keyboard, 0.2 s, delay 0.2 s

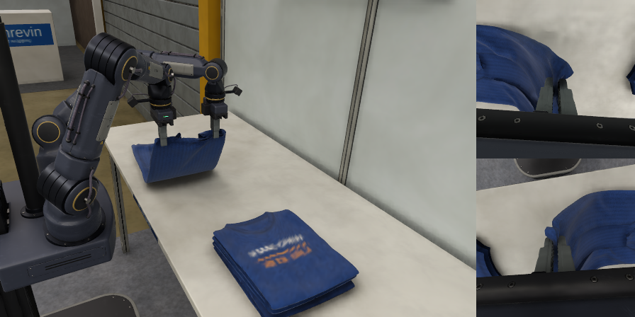R -235 496 1126, 0 100 1, -43 -1 90, 6. L -67 496 1204, -1 100 1, 43 1 -90, 7. Base. Camera 733, 1 44 90, 100 -3 0

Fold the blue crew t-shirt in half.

R> a4 r6 w8 k1 x3 L> a3 r7 w8 x3
